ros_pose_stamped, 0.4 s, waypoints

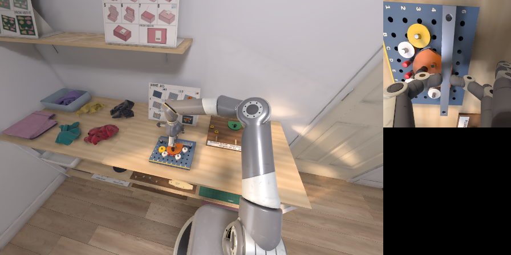R 512 395 70, 0 1 -100, 100 0 0, 12, tips 0 -21 158, 30 108 170, 0 14 160, -30 95 176. Base. Camera 19 174 758, 67 15 -72, 21 -98 0
pose: {position: {x: 0.5125, y: 0.3950, z: 0.0700}, orientation: {x: -0.708, y: -0.706, z: -0.001, w: 0.004}}
gripper: {position: 0.0123}
thumb: {thumb_x: 0.0000, thumb_y: -0.0211, thumb_z: 0.1582}
index: {index_x: 0.0303, index_y: 0.1078, index_z: 0.1704}
middle: {middle_x: 0.0000, middle_y: 0.0145, middle_z: 0.1599}
ring: {ring_x: -0.0303, ring_y: 0.0947, ring_z: 0.1761}
base: {forward: 0.0000, left: 0.0000, turn_left: 0.000}

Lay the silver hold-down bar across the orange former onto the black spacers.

pose: {position: {x: 0.5125, y: 0.3952, z: 0.0613}, orientation: {x: -0.704, y: -0.710, z: 0.001, w: 0.001}}
gripper: {position: 0.0000}
thumb: {thumb_x: 0.0000, thumb_y: -0.0153, thumb_z: 0.1551}
index: {index_x: 0.0303, index_y: 0.1085, index_z: 0.1702}
middle: {middle_x: 0.0000, middle_y: 0.0065, middle_z: 0.1558}
ring: {ring_x: -0.0303, ring_y: 0.0947, ring_z: 0.1762}
